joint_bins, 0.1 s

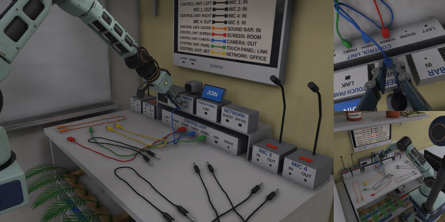R joints -30 44 -20 93 -9 4 29, 742 149 963, 69 0 -72, 0 100 0, 16. Torso joints 368. Base. Camera -4 -707 1309, 59 74 -32, 78 -62 0

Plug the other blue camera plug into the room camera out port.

129 129 129 126 128 129 128 0 128 128 128 128
